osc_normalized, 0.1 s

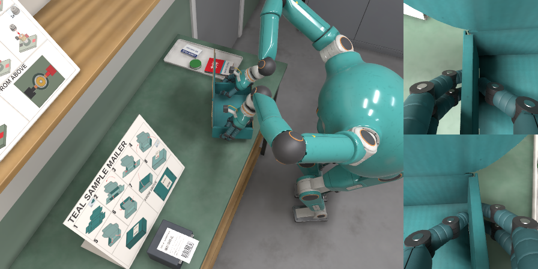R 556 -116 59, 72 -6 -69, -2 -100 7, 7, tips 0 -10 145, 12 14 147, -12 14 146. L 539 115 61, 53 16 -83, 0 -98 -19, 4, tips 0 15 144, 12 -7 146, -12 -4 145. Base. Camera 525 900 1199, 7 -56 -82, -100 -8 -4

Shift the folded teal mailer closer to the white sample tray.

[0.000, 0.000, 0.000, 0.000, 0.000, 0.000, 1.00, 0.000, 0.000, 0.000, 0.000, 0.000, 0.000, 0.000, 0.000, 0.000, 0.000, 0.000, 0.000, 0.000, 0.000, 0.000, 1.00, 0.000, 0.000, 0.000, 0.000, 0.000, 0.000, 0.000, 0.000, 0.000, 0.035, -0.068, 0.027]
